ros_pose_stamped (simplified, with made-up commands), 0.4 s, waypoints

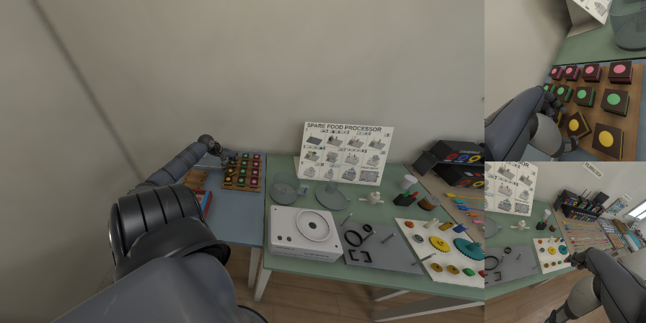R 542 -155 352, 0 0 -100, 100 0 0, 96, tips 15 -12 123, 21 106 124, 4 106 125, -13 107 122, -28 104 102. L 414 616 66, 0 0 -100, -100 -5 0, 28, tips 15 -17 125, 15 -77 125, 6 -43 74, -10 -40 66, -21 -39 60. Base. Head 54 41. Camera 99 68 659, 44 61 -66, 81 -59 0
right_pose: {position: {x: 0.5416, y: -0.1545, z: 0.3520}, orientation: {x: 0.707, y: 0.707, z: 0.000, w: 0.000}}
right_gripper: {position: 0.0960}
right_thumb: {thumb_x: 0.0149, thumb_y: -0.0121, thumb_z: 0.1231}
right_index: {index_x: 0.0211, index_y: 0.1057, index_z: 0.1242}
right_middle: {middle_x: 0.0039, middle_y: 0.1063, middle_z: 0.1253}
right_ring: {ring_x: -0.0125, ring_y: 0.1067, ring_z: 0.1216}
right_little: {little_x: -0.0282, little_y: 0.1044, little_z: 0.1022}
left_pose: {position: {x: 0.4136, y: 0.6156, z: 0.0657}, orientation: {x: 0.726, y: -0.688, z: -0.002, w: 0.001}}
left_gripper: {position: 0.0277}
left_thumb: {thumb_x: 0.0150, thumb_y: -0.0172, thumb_z: 0.1246}
left_index: {index_x: 0.0148, index_y: -0.0765, index_z: 0.1254}
left_middle: {middle_x: 0.0061, middle_y: -0.0434, middle_z: 0.0742}
left_ring: {ring_x: -0.0099, ring_y: -0.0401, ring_z: 0.0661}
left_little: {little_x: -0.0213, little_y: -0.0390, little_z: 0.0596}
base: {forward: 0.0000, left: 0.0000, turn_left: 0.000}
head: {pan: 0.946, tilt: 0.722}

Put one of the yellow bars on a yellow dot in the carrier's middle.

right_thumb: {thumb_x: 0.0149, thumb_y: -0.0120, thumb_z: 0.1231}
left_pose: {position: {x: 0.4146, y: 0.6145, z: 0.0413}, orientation: {x: 0.725, y: -0.688, z: -0.001, w: 0.000}}
left_gripper: {position: 0.0279}
left_thumb: {thumb_x: 0.0152, thumb_y: -0.0170, thumb_z: 0.1247}
left_index: {index_x: 0.0146, index_y: -0.0767, index_z: 0.1254}
left_middle: {middle_x: 0.0060, middle_y: -0.0428, middle_z: 0.0743}
left_ring: {ring_x: -0.0102, ring_y: -0.0401, ring_z: 0.0666}
left_little: {little_x: -0.0206, little_y: -0.0386, little_z: 0.0597}
head: {pan: 0.945, tilt: 0.722}
